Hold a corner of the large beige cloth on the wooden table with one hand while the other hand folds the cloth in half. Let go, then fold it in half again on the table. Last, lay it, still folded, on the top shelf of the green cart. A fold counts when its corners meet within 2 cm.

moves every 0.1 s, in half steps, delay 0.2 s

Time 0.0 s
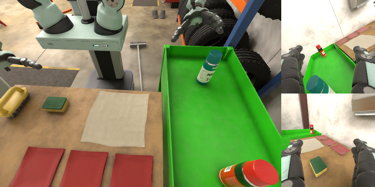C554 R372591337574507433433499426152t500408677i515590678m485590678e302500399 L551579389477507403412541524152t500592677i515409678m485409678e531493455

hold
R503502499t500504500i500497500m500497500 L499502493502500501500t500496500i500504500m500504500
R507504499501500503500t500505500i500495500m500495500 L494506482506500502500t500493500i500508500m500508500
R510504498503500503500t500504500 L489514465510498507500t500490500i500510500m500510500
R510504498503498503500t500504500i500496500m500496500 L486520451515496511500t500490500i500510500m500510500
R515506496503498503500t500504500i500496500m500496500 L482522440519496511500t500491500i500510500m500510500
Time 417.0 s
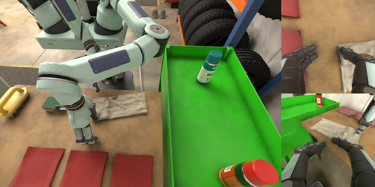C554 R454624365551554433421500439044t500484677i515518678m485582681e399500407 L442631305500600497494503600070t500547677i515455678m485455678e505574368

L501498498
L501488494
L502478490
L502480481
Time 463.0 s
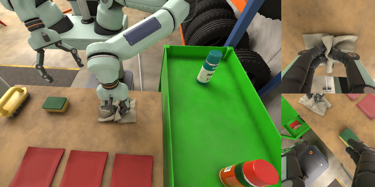C554 R406605363528590466424499435120t500427677i515570678m485570678e357470428 L467631326500600500400500494000t500510676i515493678m485493678e530550387

L496494500t500519502i500481501m500480501
L494498499t500510501i500490501m500490501
L494500499t500503500i500497500m500497500
L492500499t500499500
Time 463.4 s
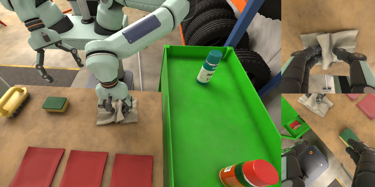C554 R406605363528590466424499435120t500427677i515570678m485570678e357470428 L466630326500600500400500494029t500527676i515475678m485475678e530549387

L492498499
L494500499t500498500i500501500m500502500
L496502500t500495499i500504499m500504499
L497504501m500505499
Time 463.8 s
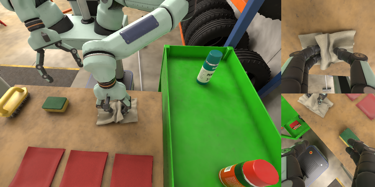C554 R406605363528590466424499435120t500427677i515570678m485570678e357470428 L464630325500600500400500494030t500527676i515474678m485474678e528549386

L497506501m500503499
L498508499t500499500i500501500
L500506500
L500504500t500501501i500500501m500500501
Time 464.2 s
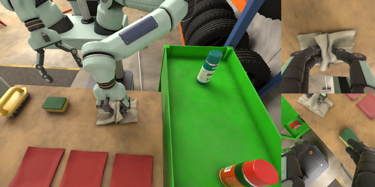C554 R406605363528590466424499435120t500427677i515570678m485570678e357470428 L464631326500600500400500494022t500523676i515477677m485478677e528549385

Lm500499501
L500502500
Lm500501500
hold
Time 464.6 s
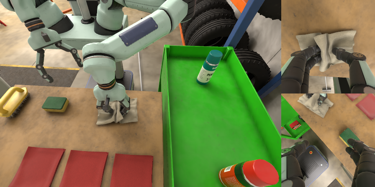C554 R406605363528590466424499435120t500427677i515570678m485570678e357470428 L464631326500600500400500494023t500523676i515477678m485478678e528550385

Lt500498500i500502500m500502500
Lt500489496i500509497m500508497
Lt500480491i500516494m500516494
Lt500475488i500520492m500520492
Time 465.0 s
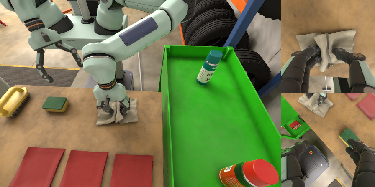C554 R406605363528590466424499435120t500427677i515570678m485570678e357470428 L464631325500600500400500494020t500522676i515479678m485480678e528550385

Li500515494m500515494
Lt500486494i500513496m500513496
hold
Lt500485493i500514495m500513495
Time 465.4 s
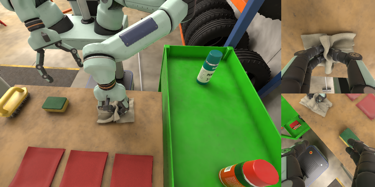C554 R406605363528590466424499435120t500427677i515570678m485570678e357470428 L464632326500600500400500494000t500508671i515490674m485490674e528550385

Lt500483492i500515494m500514494
hold
Lm500515494
Lt500483491i500516493
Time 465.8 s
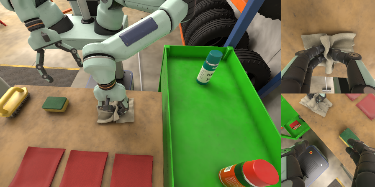C554 R406605363528590466424499435120t500427677i515570678m485570678e357470428 L464632325500600500400500494000t500508672i515490675m485491675e528550385

Lt500482491m500516493
hold
hold
Li500517493
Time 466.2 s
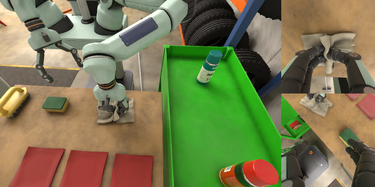C554 R406605363528590466424499435120t500427677i515570678m485570678e357470428 L464632325500600500400500494000t500508672i515490676m485491676e528550385

L500500500m500517493
L504494502t500481490e505502504
L508484501i500517492e506496507
L517470501m500517492e510484513
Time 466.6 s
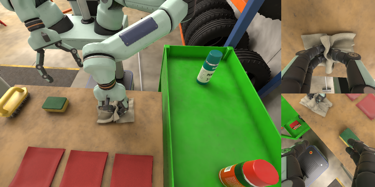C554 R406605363528590466424499435120t500427677i515570678m485570678e357470428 L464631326500600500400500494000t500508673i515490676m485491676e528550385

L526458500t500480489i500518492
L530450500
L530448502
L532446501501498498500e508462521
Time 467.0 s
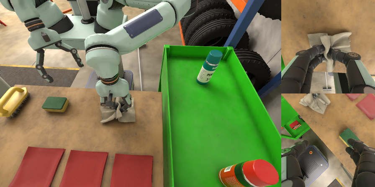C554 R406605363528590466424499435120t500427677i515570678m485570678e357470428 L468625326500600500400500494000t500508673i515490676m485491676e530546388

L537448501502498494500e504464517
L541450500501500492500e500460515
L546450500501500487500e497454516
L547452503502500486500
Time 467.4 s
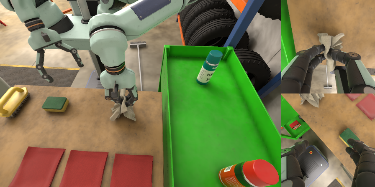C554 R406605363528590466424499435120t500427677i515570678m485570678e357470428 L476613326502600500400502494000t500508673i515491676m485491676e532538392

L543456501502500486500
L534466502500500489500
L522478501501500494500
L511490500
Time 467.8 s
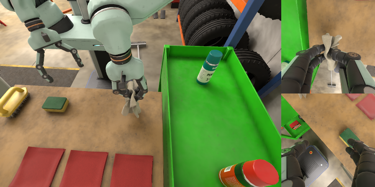C554 R406605363528590466424499435120t500427677i515570678m485570678e358470428 L485604326512599500401512494000t500508673i515491676m485491676e531529396

hold
L500500500501500498500
hold
hold
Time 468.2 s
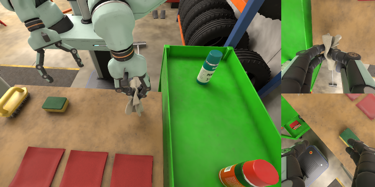C554 R406605363528590466424499435120t500427677i515570678m485570678e357470428 L487602327513599501401513494000t500508673i515491676m485491676e531526397

hold
hold
hold
hold
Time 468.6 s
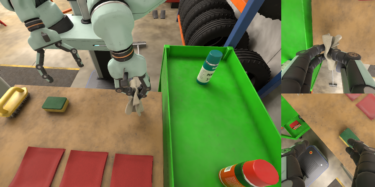C554 R406605363528590466424499435120t500427677i515570678m485570678e357470428 L487602327514599501401514494000t500508673i515491676m485491676e530526397

hold
hold
hold
hold
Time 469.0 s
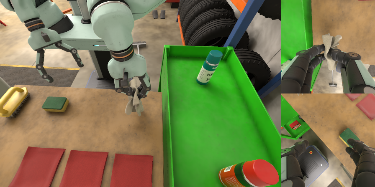C554 R406605363528590466424499435120t500427677i515570678m485570678e357470428 L487602327514599501401514494000t500508673i515491676m485491676e530526397

hold
hold
hold
hold
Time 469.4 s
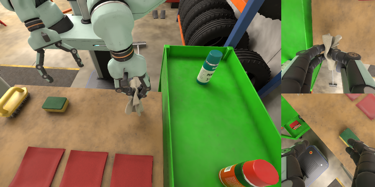C554 R406605363528590466424499435120t500427677i515570678m485570678e357470428 L487602327514599501401514494000t500508673i515491676m485491676e530526397

hold
hold
hold
hold
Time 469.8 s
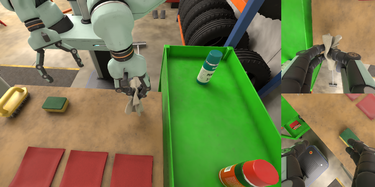C554 R406605363528590466424499435120t500427677i515570678m485570678e357470428 L487602327514599501401514494000t500508673i515491676m485491676e530526397

hold
hold
hold
hold
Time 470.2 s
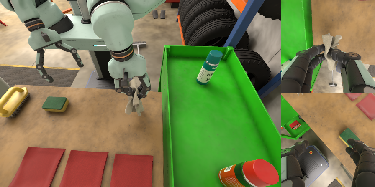C554 R406605363528590466424499435120t500427677i515570678m485570678e357470428 L487602327514599501401514494000t500508673i515491676m485491676e530526397

hold
hold
hold
hold
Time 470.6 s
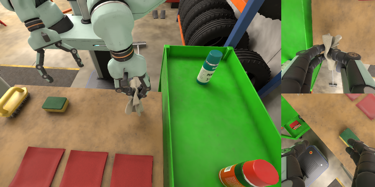C554 R406605363528590466424499435120t500427677i515570678m485570678e357470428 L487602327514599501401514494000t500508673i515491676m485491676e530526397

hold
hold
hold
hold
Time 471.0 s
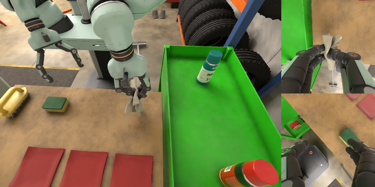C554 R406605363528590466424499435120t500427677i515570678m485570678e357470428 L487602327514599501401514494000t500508673i515491676m485491676e530526397

hold
hold
hold
hold
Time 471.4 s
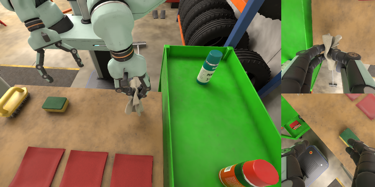C554 R406605363528590466424499435120t500427677i515570678m485570678e357470428 L487602327514599501401514494000t500508673i515491676m485491676e530526397

hold
L497504501501500498500
L496512500501500494500
L487526499500500489500e487512479
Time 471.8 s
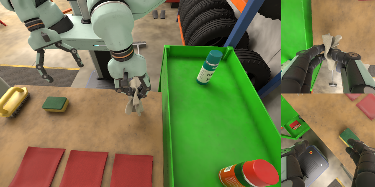C554 R406605363528590466424499435120t500427677i515570678m485570678e357470428 L487602327514599501401514494000t500508673i515491676m485491676e530526397

L481538498501500487500
L477544499501500487500
L475542498499500487500
L470540500499502487500
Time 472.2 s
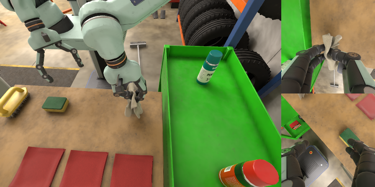C554 R406605363528590466424499435120t500427677i515570678m485570678e357470428 L485608326521598502403522494000t500508673i515491676m485491676e528528393

L465538500500502485500e463516458
L461536499500500485500
L460536498500500485500
L458532497500500485500
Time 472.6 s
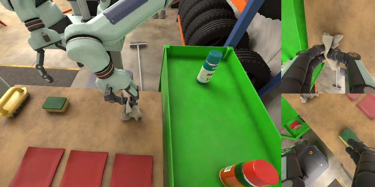C554 R406605363528590466424499435120t500427677i515570678m485570678e358470428 L478616326532595502405532495000t500508673i515490676m485491676e521530385

L455530498500500485500
L452528499500500485500e437512458
L452528499500500485500e439516461
L453526497502500486500e434516461
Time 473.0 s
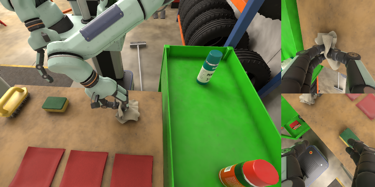C554 R406605363528590466424499435120t500427677i515570678m485570678e358470428 L469623325542591502410542494000t500508673i515490677m485491676e509532375

L451522497502500486500e431514464
L451522498499500487500e429514467
L454520500499500487500e433512473
L466512498500500489500e451512481
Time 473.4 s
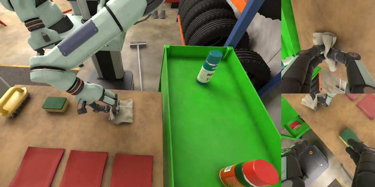C554 R406605363528590466424499435120t500427677i515570678m485570678e358470428 L460629325552585504415552495000t500508673i515490677m485491676e495535367

L477508499e466508488
L489504500501500498500
hold
L500500500
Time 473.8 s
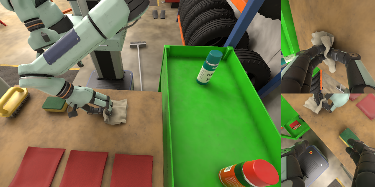C554 R406605363528590466424499435120t500427677i515570678m485570678e357470428 L454631325557582504418557495000t500508673i515490677m485491676e484537362

hold
hold
Lt500484491i500515493m500514493
Lt500499498i500501498m500500498
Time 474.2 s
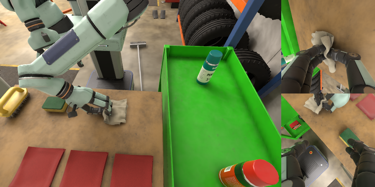C554 R406605363528590466424499435120t500427677i515570678m485570678e357470428 L453631325557582504418557495000t500508673i515490677m485491676e483537362

Lt500517503i500485501m500484501
Lt500524504i500479502m500479502
Lt500522504i500480502m500480503
Lt500521504i500490501m500490501
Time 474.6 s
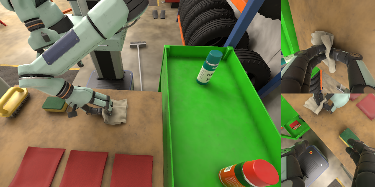C554 R406605363528590466424499435120t500427677i515570678m485570678e357470428 L453631325557582504418557495008t500514673i515483677m485483676e483537362

Lt500521504i500497500
Lt500523504
Lt500524505
Lt500525505
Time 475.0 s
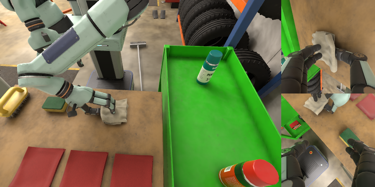C554 R406605363528590466424499435120t500427677i515570678m485570678e358470428 L454630324557582504418557495030t500521673i515469678m485469678e484537362

Lt500526505
Lt500528506
Lt500529506
Lt500530506
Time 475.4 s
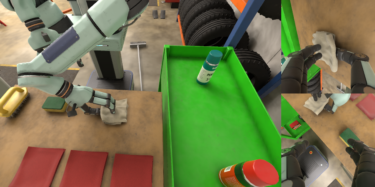C554 R406605363528590466424499435120t500427677i515570678m485570678e358470428 L454630324557582503418557495033t500524673i515469678m485469678e484537362

Lt500531506
L495510502t500532506
L490506502t500533505
L484496502t500532505
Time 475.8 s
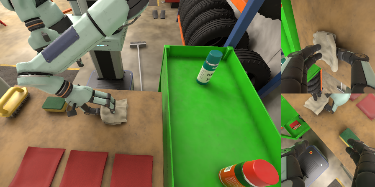C554 R406605363528590466424499435120t500427677i515570678m485570678e357470428 L454629324557582503418557495034t500526674i515469678m485469678e484536362

L476486501t500531504
L476482501t500526503
L480484500t500518501
L488490502t500509500
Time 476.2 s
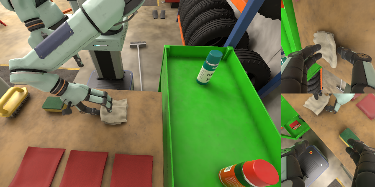C554 R406605363528590466424499435120t500427677i515570678m485570678e357470428 L450626324557582503418557495051t500543679i515469678m485469678e481534363

Lt500501500
Lt500494500
Lt500484499
Lt500482498
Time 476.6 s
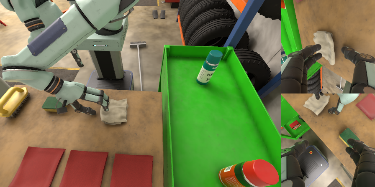C554 R406605363528590466424499435120t500427677i515570678m485570678e357470428 L448624324557582504418557495061t500553679i515469678m485469678e479532363

Lt500486498
Lt500496498i500502500m500502500
L500504504t500497499i500503500m500503500
L499506508t500495500m500503500
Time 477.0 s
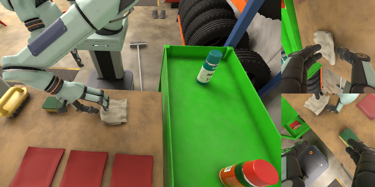C554 R406605363528590466424499435120t500427677i515570678m485570678e357470428 L448624324557582504418557495043t500534677i515469678m485469678e479532363

L499512513500498500500t500493499i500503499m500503499e503510497
L502516516500496500500t500499500i500501500m500501500e505510498
L506516516500496500500t500499500i500501500e507508499
L508512512500496500500i500500501
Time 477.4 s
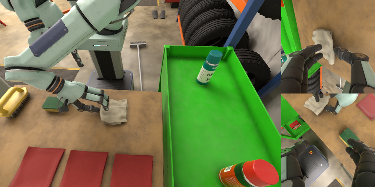C554 R406605363528590466424499435120t500427677i515570678m485570678e357470428 L448625326557582504418557494035t500530677i515472678m485472678e479532362

L512510507
L516508503
L517504501
L514502502
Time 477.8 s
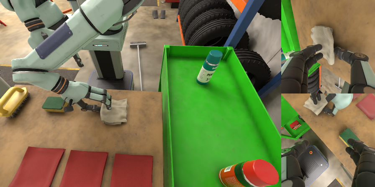C554 R406605363528590466424499435120t500427677i515570678m485570678e357470428 L450628329557582506418557492034t500529676i515473679m485472678e481533363

L510502502
L508502501
Lt500502500
hold
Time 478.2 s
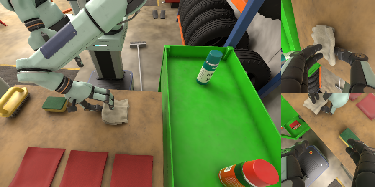C554 R406605363528590466424499435120t500427677i515570678m485570678e357470428 L453628329557582506418557492033t500528676i515473679m485472678e483533363

Lt500502501
Lt500502501
L502502501499500502500t500501501i500503499m500501500
L504504500498500514500t500497500i500506499m500505500
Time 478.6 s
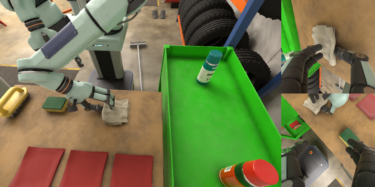C554 R406605363528590466424499435120t500427677i515570678m485570678e357470428 L453628329557582506418557492033t500528676i515473679m485472678e484533363

L506506501498500530500t500496500e576518520
L508504501498500536500t500496500i500505500m500505500
L508504501497500532500t500496500i500504500m500505500
L504502500498500519500t500497500i500504500m500505500
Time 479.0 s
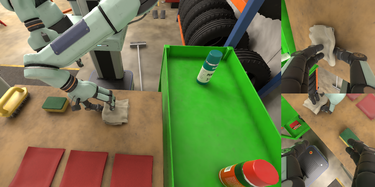C554 R406605363528590466424499435120t500427677i515570678m485570678e357470428 L453629329545589505411545492024t500524676i515478678m485476678e492534366

L500502500499500508500t500496500i500504500m500505500
Li500504500m500505500
L500502500t500497500i500504500m500505500
L500502500t500496501i500504500m500505500
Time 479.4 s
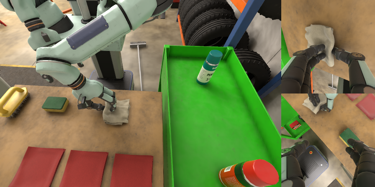C554 R406605363528590466424499435120t500427677i515570678m485570678e357470428 L454630329534594503406534491015t500520676i515483678m485482678e503537370

Li500504500m500505500
Lt500496500i500505500m500505500
Lt500495500i500505500m500505500
Lt500495500i500505500m500505500
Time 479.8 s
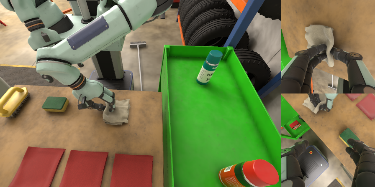C554 R406605363528590466424499435120t500427677i515570678m485570678e357470428 L454630329534594503406534491006t500516677i515487678m485488678e503537370

Lt500495500i500505500m500505500
Lt500494500i500506500m500506500
Lt500496499i500507499m500506499
Lt500495498i500505498m500506498
